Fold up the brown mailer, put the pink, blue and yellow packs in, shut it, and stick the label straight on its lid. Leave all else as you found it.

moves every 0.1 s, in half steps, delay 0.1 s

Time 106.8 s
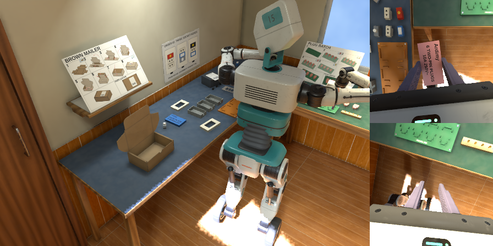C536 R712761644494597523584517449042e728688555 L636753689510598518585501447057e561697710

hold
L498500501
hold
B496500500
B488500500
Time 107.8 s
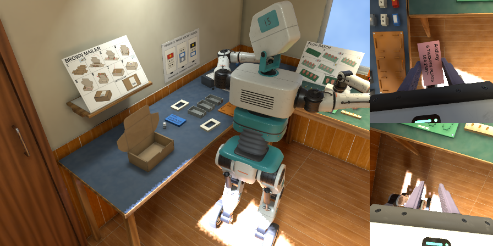C536 R702761628494597523584517449042e718688539 L625753673511598517585500447057e551697694

B441500500
B437500500
B435500500
B433500500
B432500500
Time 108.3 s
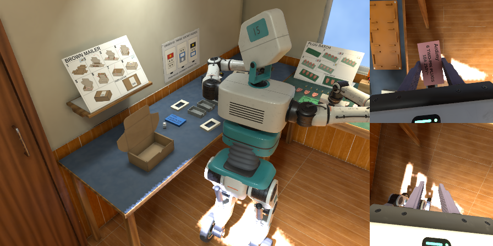C536 R683761598494597523584517449042e700688509 L607753643511598517585500447057e532697664

B433500500
B436500500
B439500500
B443500500
B449500500
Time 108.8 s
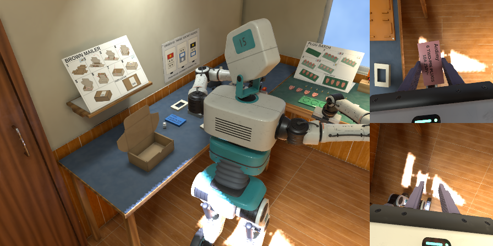C536 R666760571494597523584517449042e684688484 L590753616511598517585500447057e517697639

B456500500
B463500500
B471500500
B480500500
B489500500
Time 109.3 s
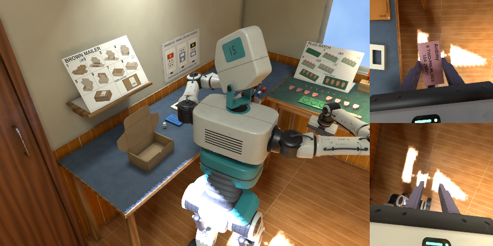C536 R655760553494597523584517449042e672688465 L578753598511598518585500447057e505697620

B497500502
B501500506
B501500512
B501500520
B501500527
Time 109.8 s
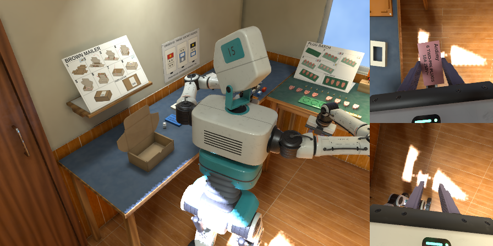C536 R652760556493597523586517452042e672688468 L574753598510598518586500450057e499697616

R499500502 B501500533
B502500539
L498500501 B503500545
B503500551
B503500557
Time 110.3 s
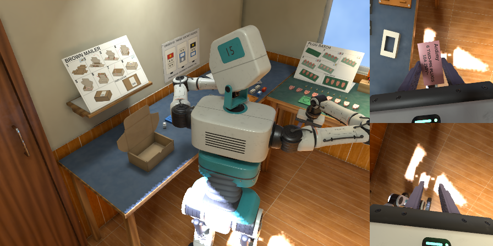C536 R642761575490597521593517467042e676687491 L558753604508598519593500464057e481697610

B504500562
B504500566
B504501569
R498500501 B504501573
L498498499 B505500576
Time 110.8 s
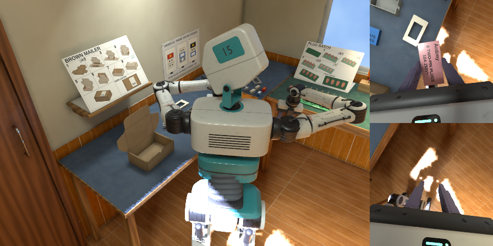C536 R619761602485597518598517492042e674687529 L531753608502598521599500489057e455697594

B505500579
B505500580
B505501581
B505501582
B505500583
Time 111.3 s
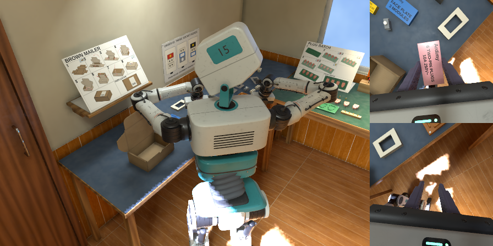C536 R584761624480597512596517522042e658687572 L498753603496598520598500521057e430697566

L500500500 B505500582
B505500581
B504501579
B504501576
B505500573
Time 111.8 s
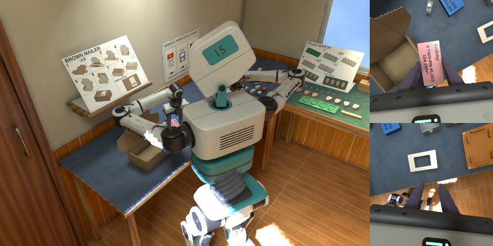C536 R548761635477597506586517548042e637687602 L471753591491598518588500547057e417697539

B505500570
B504500567
B503500562
B503500557
B503500552
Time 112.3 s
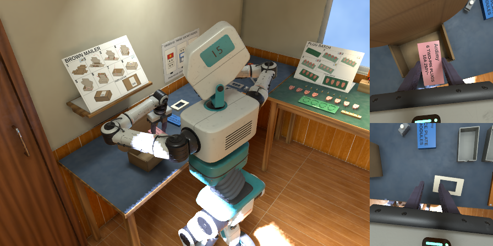C536 R511761635476597500569517570042e601687630 L449753571486598515572500570057e412697503

R501500502 L501500502 B503500547
B503500540
B502500534
R502500499 B502500527
B501500521
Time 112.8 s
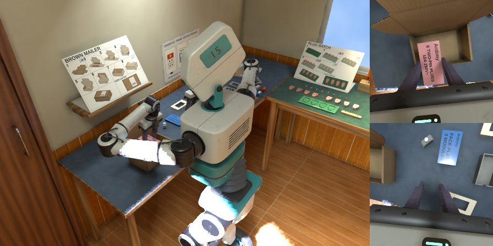C536 R492761631477597496558517580042e582687640 L440753559484598513561500579057e413697486

B501500514
R502500501 L501500502 B500500507
hold
hold
hold
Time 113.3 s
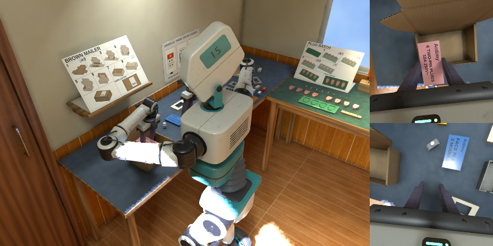C536 R489761630477597496556517581042e579688641 L439753557483598512559500581057e413697483

hold
R487508521501500496512 L488518516
R474518546501502489534 L478540532
R458528567502504485500 L470562540500502500500
R448534583505504482540 L470574540
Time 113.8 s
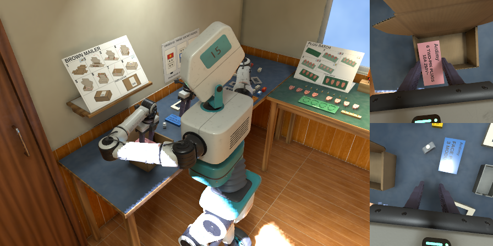C536 R485763636482598496558514581052e574687642 L436759561484598512559500581057e414699485

R446534590504504480533 L481584527
R447532587504504480524 L489588512
R458526569505504484500e407504489 L495582504
R471518549505502490500 L497570503
R485508526 L501554502
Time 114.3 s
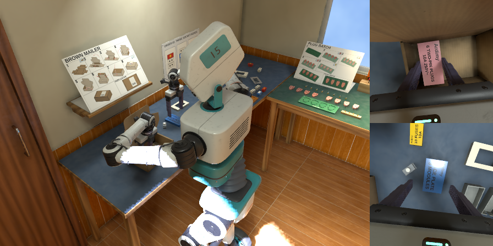C536 R472772658499600499562501579106e546688642 L431782566483598512559500580057e416710488

L500540500500500500513
R501500502 L499522498
L500506500
hold
hold
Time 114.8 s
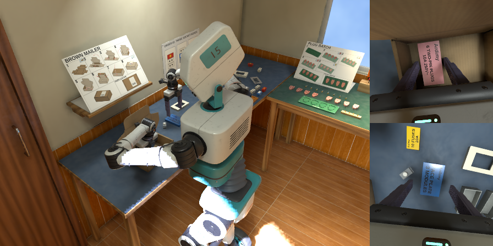C536 R471772660500600500562500579106e542689641 L431789566483598512559500580070e417714488

hold
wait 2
R502526499 L501476498
R504552499 L503448497
R506564500 L503426497
R504564501 L503416495502500499487
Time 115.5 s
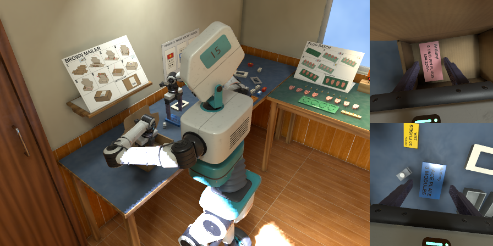C536 R471780660500600500562500579106e541691641 L432782566483598512559500580070e416711488

R502556499 L492422488503500497500
R500544500500500500463 L479438479506502492461
R498524501 L466458471514502483500
R499504498 L461476462522502475460
R500476500 L475496458529502466460
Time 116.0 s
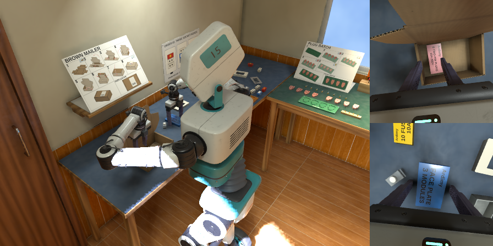C536 R472791660500600500562500579091e539697641 L425764559495597523559484579032e413704470

R500456500 L490510461534504460468
R500438500 L498514467533504463500
R500428500e507464502 L501514475528502468500
R500438500500500500494e506464500 L502508485517500480500
R500456500e506480500 L501504496506500494500
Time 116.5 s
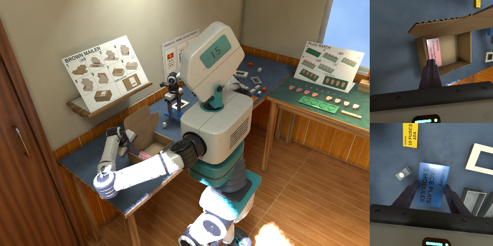C536 R472775660500600500562500579074e542689641 L424767551524585547550447568000e417712445

R500476500e500490500
L500500500
hold
R500500500
R501500496
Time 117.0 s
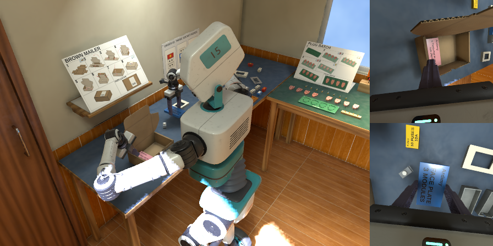C536 R472772660500600500562500579074e543688641 L424767551524584548550447568000e417712444

R502496472
R503492443
R506488410
R507484387
R506482377
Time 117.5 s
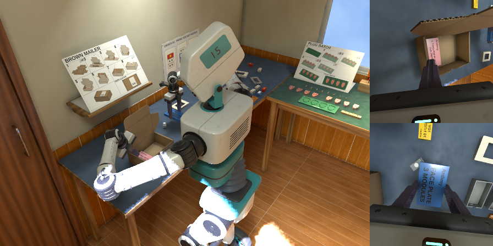C536 R473770641499600501562500579074e546685642 L424767551524584548550447568000e417712444

R508484376
R507486379e477482492
R502486384e467478489
R491488396498500499500
R476492409
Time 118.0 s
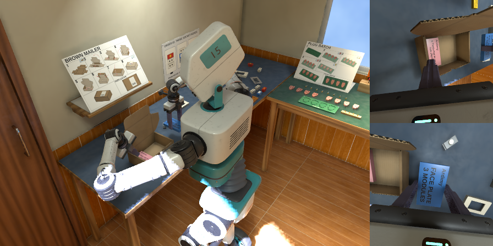C536 R473766612500600501562500579074e542681640 L424767551524584548550447568000e417712444

R459496420498498499500
R442498428
R425502431498496501500
R411504433e408506446
R420510445501496502500e424506448
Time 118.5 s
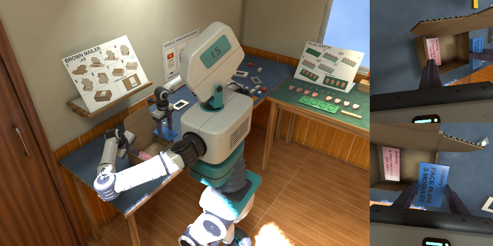C536 R455766589501600500560500580074e516681629 L424767551524585548551447568000e417712444

R438520462e446514460
R463546482e465526475
R482570495
R492578502
R495574504
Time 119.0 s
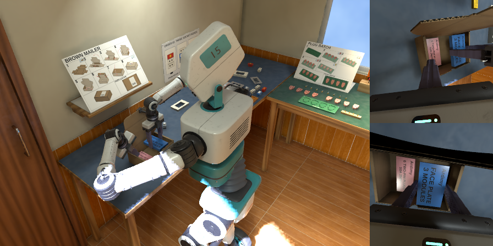C536 R446778584501600500559500581074e507687622 L424767551524584548551447568000e417712444

R497560503
R499544502500500500514
R501522502
hold
hold
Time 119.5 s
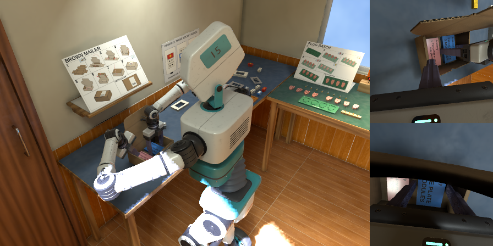C536 R445790584501600500559500581088e505695621 L424767551524584548551447568000e417712444

R500500500
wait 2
R502474499
R503446497
R503424497
R506414500501500502500
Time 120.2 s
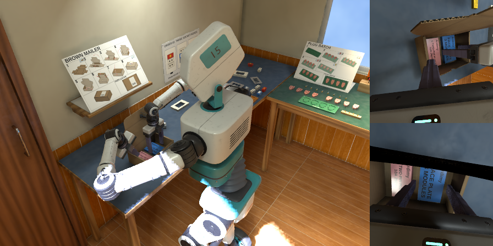C536 R446782584500600500559500581088e506692621 L424767551524584548550447568000e417712444

R514426512501500504500
R522446531504500505500
R536466556507500508500e558468539
R549478579510500514500e580470549
R558482593513500517500e597476552
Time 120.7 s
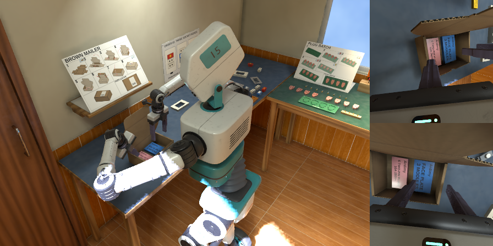C536 R452766593493600504559500581088e515681628 L424767551524584548550447568000e417712444

R561480596514500519500
R561480596514500519500
R559482597513500517500
R555482592513502515500
R547484586513502515500
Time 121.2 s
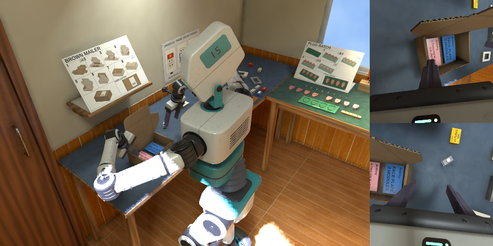C536 R471760622474595518559501581088e554679642 L424767551524584548550447568000e417712444

R530490577512500513500
R512498567510500512497e556510500
R490506562510502512500
R467510556509502510500
R445520552507500510496
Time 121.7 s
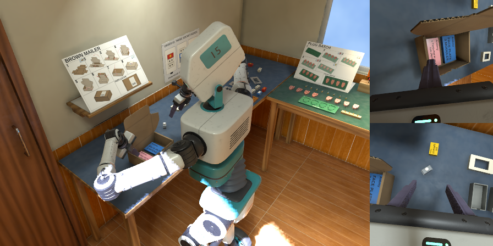C536 R472760640464589527559500580085e566683642 L424767551524584548550447568000e417712444

R426526552508500512491
R412530554510500512500
R404532554510500512496
R404534554508500512500e423520494
R409532551508500512500e424520490
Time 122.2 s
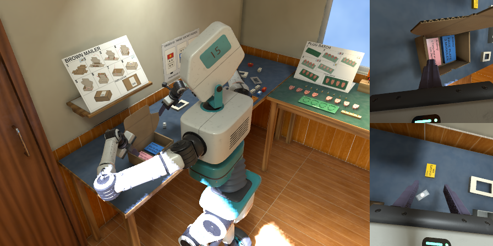C536 R448769656455583534559500580072e548687642 L424767551524585548551447568000e417711444

R427526541507500510500
R450518528504500507500
R472506513
R490500503
R500500500501500502500
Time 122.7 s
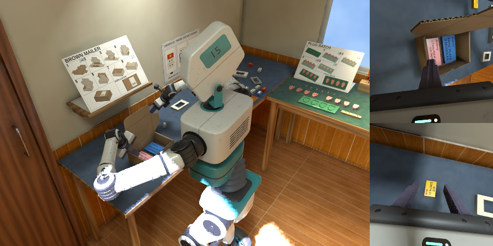C536 R436773662451579536559500580072e539691640 L424767551524584548551447568000e417711444

hold
hold
R497522503
R495546506
R494558508500502500500
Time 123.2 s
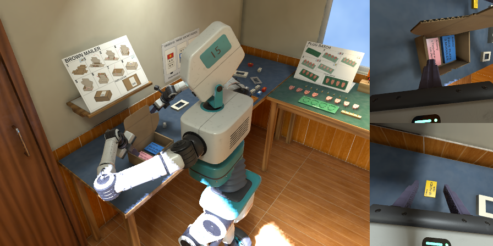C536 R436776663451579536559500580072e538692640 L424767551524584548550447568000e417711444

R492556507
R494548506
R495538504
R499520502
hold
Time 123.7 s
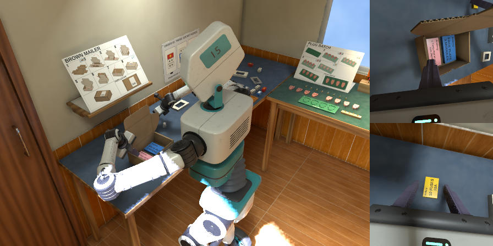C536 R434789665451579537560500580072e534700639 L424767551524584548550447568000e417711444

hold
R500500500500500500461
hold
hold
hold
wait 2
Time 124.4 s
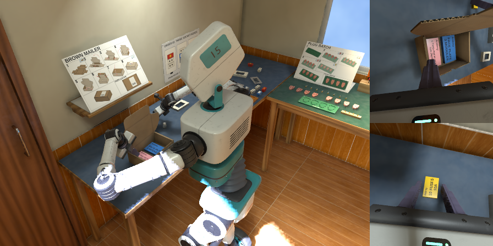C536 R434789665451579537560500580046e534700639 L424767551524584548550447568000e417711444

hold
hold
R500496500500500500493
R503482497
R506462494500500500504
R510444493
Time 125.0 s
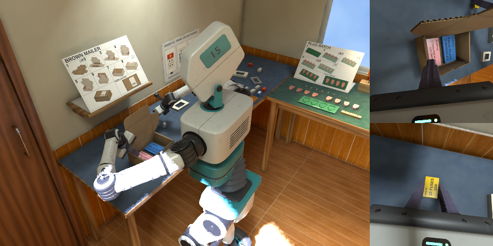C536 R435787664451579537560500580039e534699639 L424767551524584548550447568000e417711444

R514438492
R512446492
R508462493
R503480497
hold
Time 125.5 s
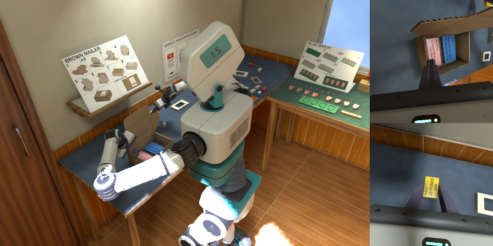C536 R438773662451579537560500580039e541691641 L424767551524584548550447568000e417711444

hold
hold
R523496487e520490504
R548492473e540488509
R573488459e566488511
R591486447
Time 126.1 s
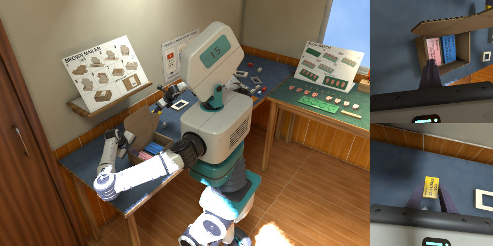C536 R443772659451579537560500580039e545690642 L424767551524584548550447568000e417712444

R600484442
R600484442
R583488443
R563490445
R540492446
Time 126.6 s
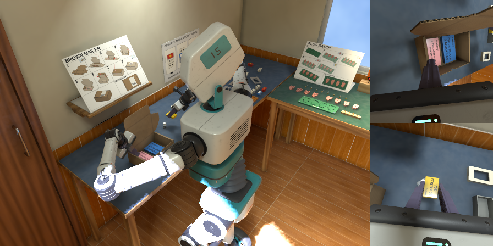C536 R469767642450578537560501580039e570690643 L424767551524584548550447568000e417712444

R518492442e488490502
R495494437
R475496430
R456498417
R440498407500498500500
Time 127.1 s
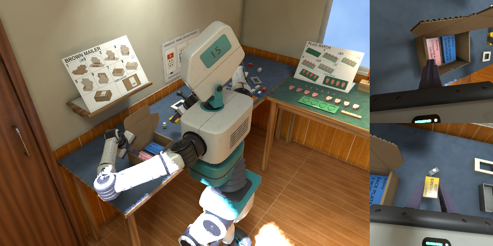C536 R470765626451579537560500580039e562689643 L424767551524584548550447568000e417711444

R433498403 L500500500
R433498403500498500500e367496461
R433496403
R433494405
R443500417498498501500
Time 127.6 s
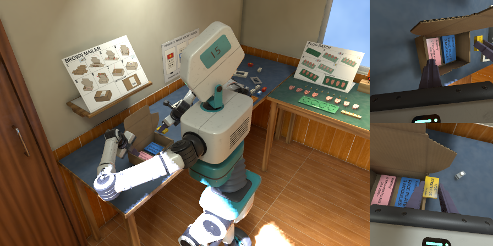C536 R453765600451579537560500580039e525688635 L424767551524585548551447568000e417712444

R455510436
R472532463
R483552484
R491562497
R494562502500498500500
